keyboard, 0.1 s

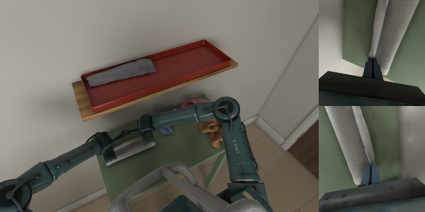R -89 792 503, -16 94 31, -42 -35 84, 4. L -246 795 422, -16 94 31, 41 34 -84, 3. Base. Camera 836, -1 75 67, 100 1 0

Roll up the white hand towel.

R> a2 f2 w3 k3 l2 L> a1 f2 w3 k2 l1
